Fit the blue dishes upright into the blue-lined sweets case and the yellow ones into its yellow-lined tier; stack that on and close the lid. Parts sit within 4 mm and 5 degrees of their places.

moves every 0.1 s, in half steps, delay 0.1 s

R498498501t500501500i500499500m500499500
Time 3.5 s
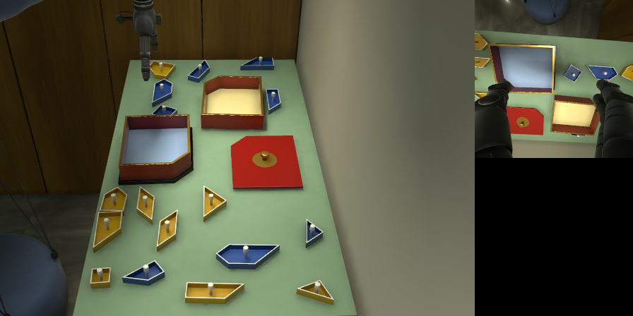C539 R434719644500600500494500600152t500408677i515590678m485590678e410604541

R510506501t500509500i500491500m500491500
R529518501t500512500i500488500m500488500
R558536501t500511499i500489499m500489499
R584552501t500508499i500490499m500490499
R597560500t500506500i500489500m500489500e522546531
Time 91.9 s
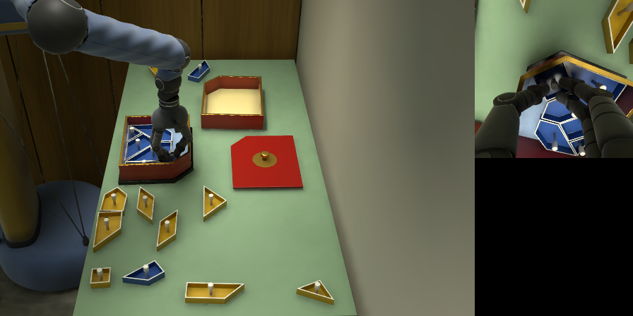C539 R454775595498600500407498463013t500481677i515518678m485515678e410628518

hold
hold
R498488501
R498476501
R498450494500498500500e481480488
R495432477500494500500
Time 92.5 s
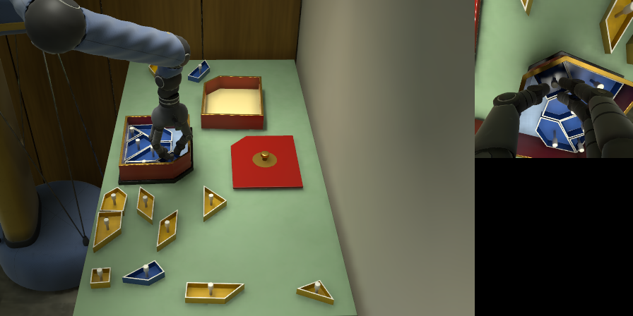C539 R454771595498600500407498463014t500481677i515518678m485517678e409628517

R490448435500484500500
R486478393500474500500
R483496369500470500500
R485498365500470500500
R486498369500468500500
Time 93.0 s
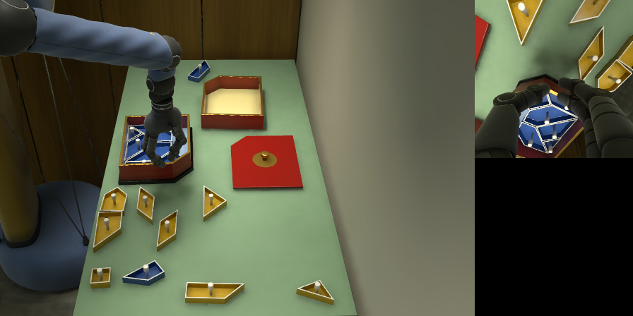C539 R452763571499600500416499445014t500481677i515518678m485517678e388624507

R487498371499468498500
R487498371499468498500
R485498368499468498500e425502486
R485498368499468498500e433504488
R486498369499470498500e445504492
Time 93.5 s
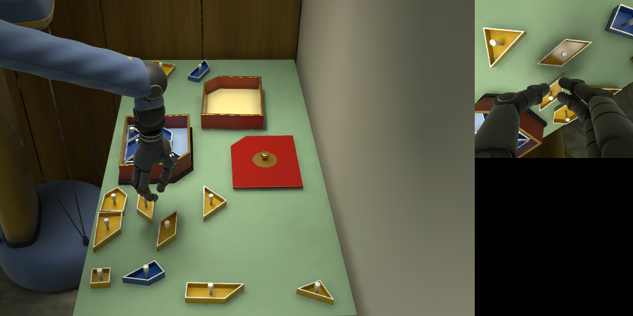C539 R449763535499600500436500423014t500481677i515518678m485517678e364624500

R485498368499470498500
R486498369499468498500
R486498369499468498500
R488498377499470498500e490502499
R488498399499476498500
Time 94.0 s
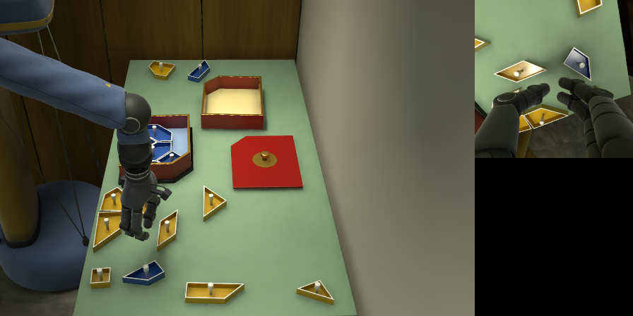C539 R446764499500600501461501408014t500481677i515518678m485517678e352623498

R490496428497482499500
R494496464
hold
R498496504499500498500
hold
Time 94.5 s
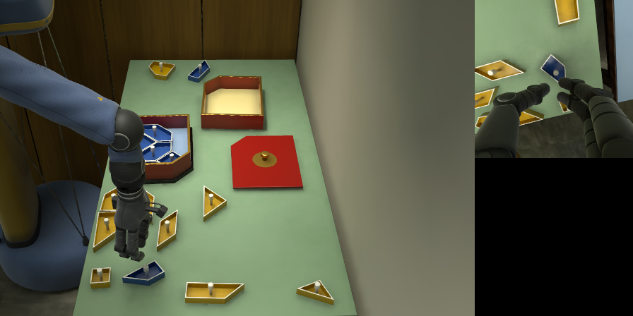C539 R445764486500600500471500404014t500481677i515517678m485517678e350623498

hold
R510504496
R521516492
R527536490
R526550488
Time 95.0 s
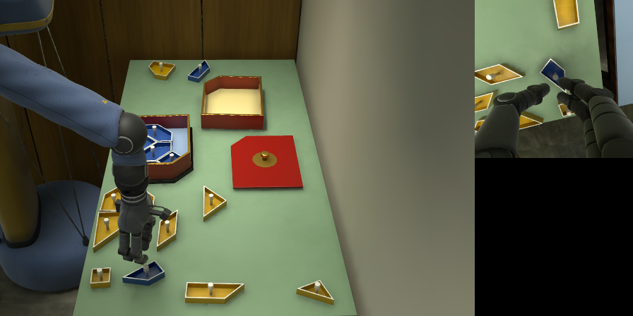C539 R448767484500600501471501404014t500481677i515518678m485517678e353623499

R515552493
R502546499
R497528502499502498500
R494512502
R498502504
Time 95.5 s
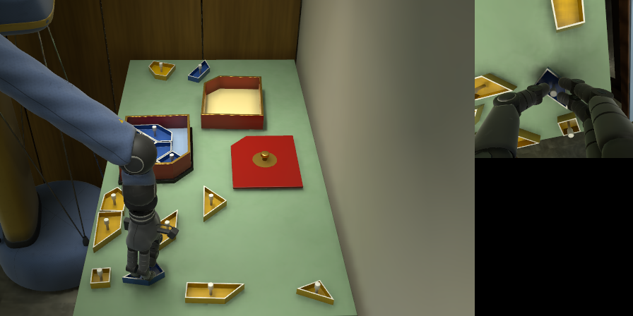C539 R450779483500600500470500405014t500481677i515518678m485517678e365624500

hold
hold
hold
Rt500505500i500496500m500496500
Rt500506500m500495500
Rt500506500i500496500m500495500
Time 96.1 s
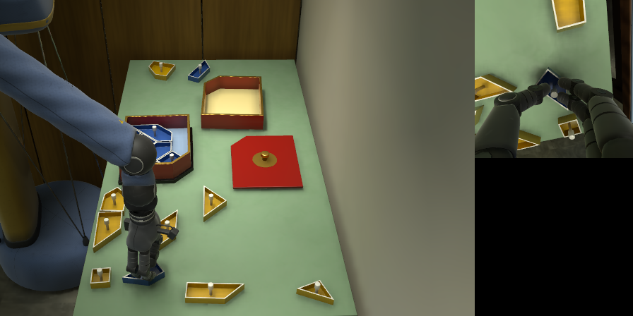C539 R451780483500600500470500405010t500484677i515516678m485516678e365624500

Rt500501500i500495500m500500499
Rt500500499m500500499
Ri500495500
Ri500495500
Rt500505498i500499499m500498499
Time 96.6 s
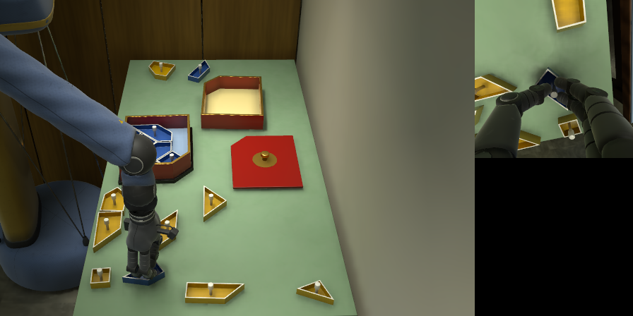C539 R451780483500600500470500405006t500484677i515509678m485516678e365624500

Rm500497499
hold
hold
R498492501t500503499
R498484501
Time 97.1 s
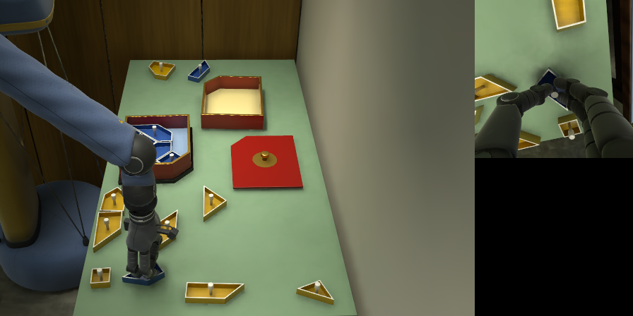C539 R451780483500600500470500405004t500486676i515509677m485516678e365624500

R498460501m500496499
R497434502
R494418502
R497416502
R498432501
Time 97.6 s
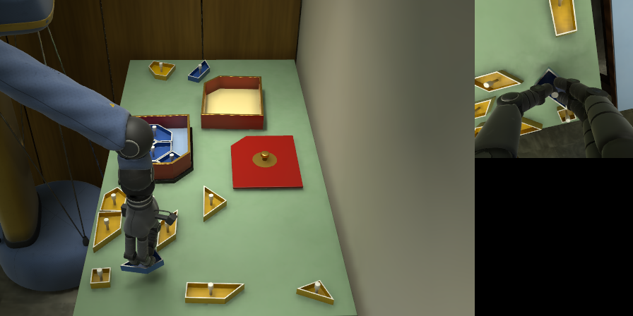C539 R450765483501600500470500405003t500487676i515509677m485516678e358623499

R499454503
R499478503
R499490503
hold
hold
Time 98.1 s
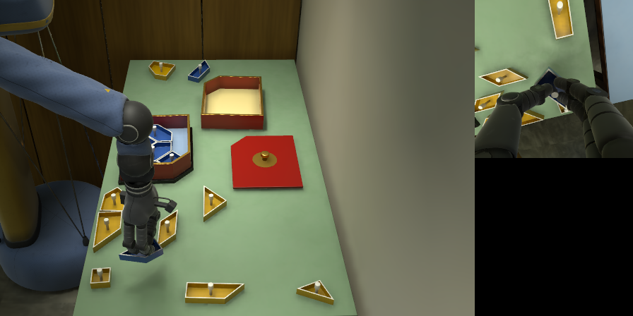C539 R451758483500600500470500405003t500487676i515509677m485516678e354622499

hold
hold
R496496500
hold
R497496502
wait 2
R499496529498502501500
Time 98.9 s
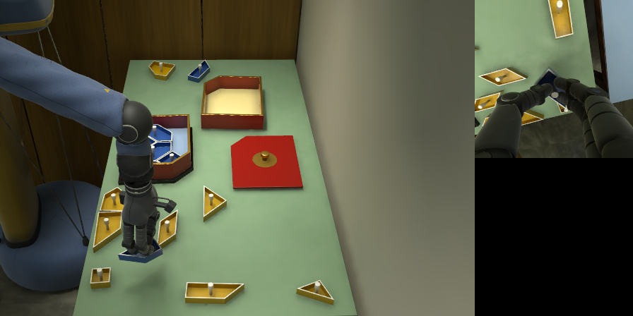C539 R450758483500600500470500405003t500487676i515509677m485516678e353621498

R500496559498504501500
R501496594500508500500
R500496619501512502500e514508503
R503496631501514502500e523508502
R504496633499512503500e532506506
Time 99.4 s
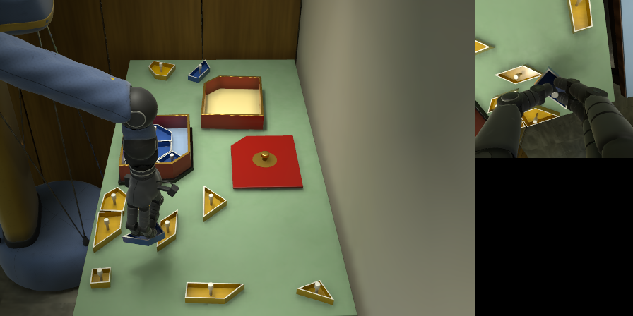C539 R451758501499600500465499406003t500487676i515509677m485516678e354622499

R501498632499512503500e541502505
R503496631501514502500e545504507
R501498632501514502500
R502496629501512502500
R501496632501512502500
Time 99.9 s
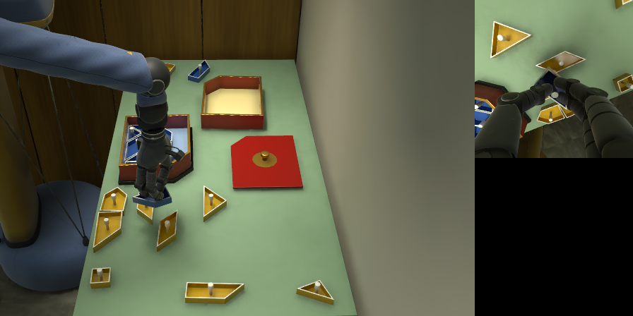C539 R452758536498600499453498412003t500487676i515509677m485516678e364623500

R501496632502512503500
R503496631501512502500
R503498628501512502500
R503498631499512503500e597508533
R503496631499514503500e605504542
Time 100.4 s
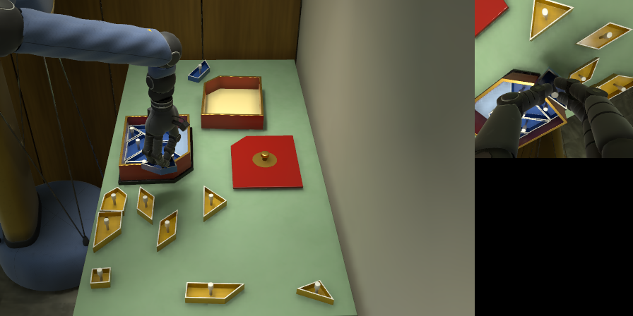C539 R453758571497600499444497417003t500487676i515509677m485516678e385624506

R502496629501514502500e601504547
R500496630501512502500
R501498628499512503500
R502498629499512503500
R504496633501512502500e606510577
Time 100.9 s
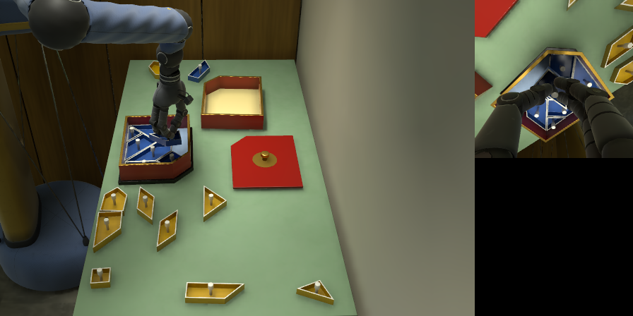C539 R453758605495600498434495425003t500487676i515509677m485516678e414627520

R501496625501512502500
R500496604500510500500
R498496575500508500500
R499496539
hold
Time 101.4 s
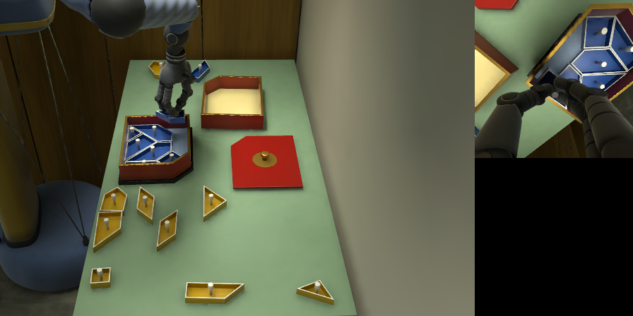C539 R454758635494600498427494432003t500487676i515509677m485516678e438630540

hold
hold
hold
hold
hold
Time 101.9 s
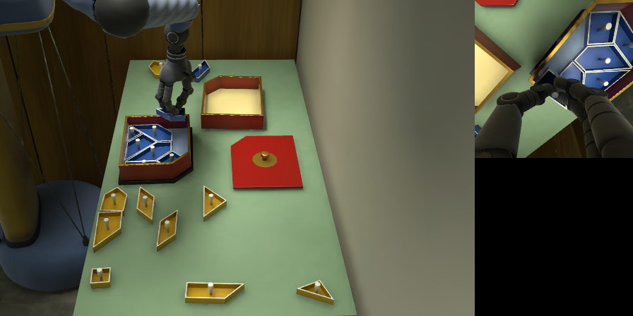C539 R454758636494600499427495432003t500487676i515509677m485516678e439630541

R498498501
R498498501
hold
hold
R497506502501502502500
R497518502503502501500
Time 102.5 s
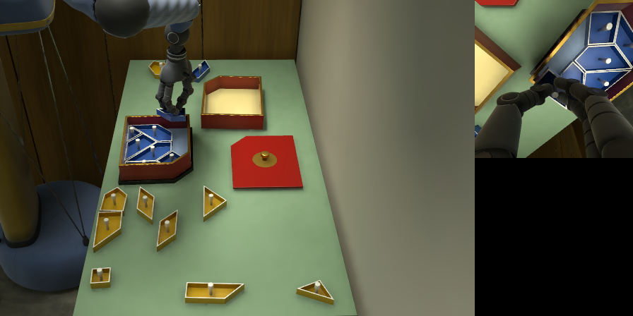C539 R455758636493600499427495432003t500487676i515509677m485516678e439630541

R499532503
R502538506
R502534506
R499522506
R498508504
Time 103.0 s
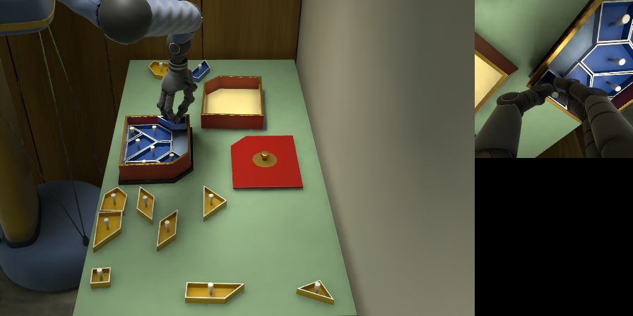C539 R455767637493600500426495433003t500487676i515509677m485516678e440635542

R497500502
hold
hold
R498500501
R498502501502502499500e495496496
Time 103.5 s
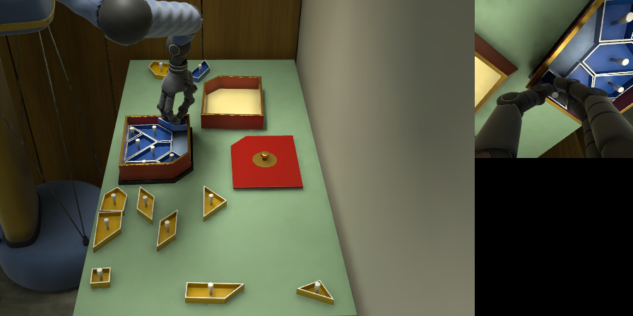C539 R455768637493600500426495433003t500487676i515509677m485516678e440636543

R497506502
R497508502
R497518502
R498522501
R497518502
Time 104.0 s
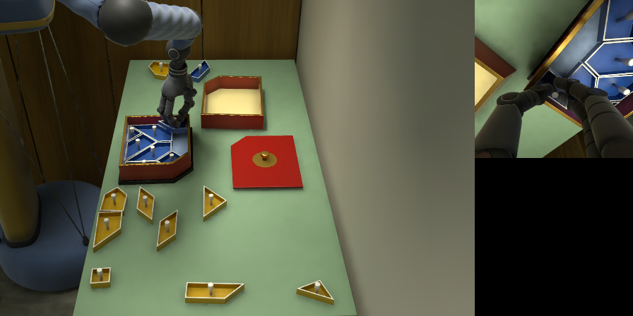C539 R455772637493600501426496433003t500487676i515509677m485516678e440636543

R497510502
R497504502
R497500502
hold
hold
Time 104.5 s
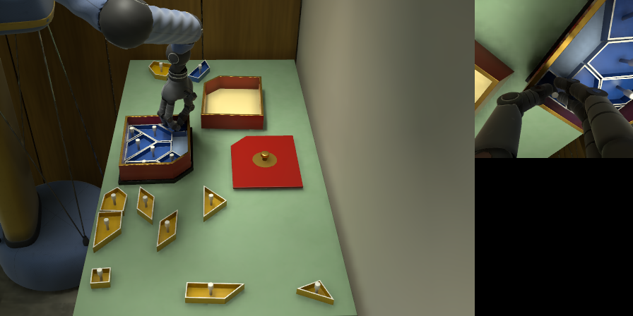C539 R455775637494600501426496433003t500487676i515509677m485516678e440638543

R497498502t500501500m500497499
Rt500499500m500499500
Rt500498500i500502500m500502500
Rt500497500i500503500m500503500
Rt500496500i500504500m500504500
hold
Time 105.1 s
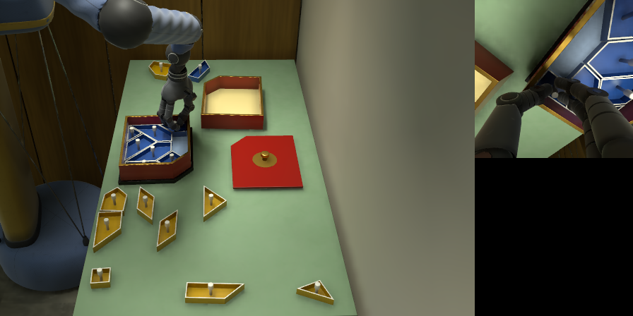C539 R455775637494600501425496433006t500486676i515510677m485518678e440638543

Rm500499500
Rt500496501
hold
Rt500495501
hold
Rt500494501
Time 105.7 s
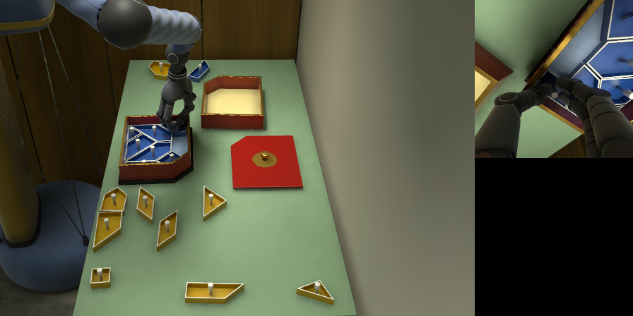C539 R454775637494600501426496433008t500485675i515513677m485518678e439638543

Rt500494502
R499494506
R499486506t500494502
R501464509498498501500
R500434514498496501500
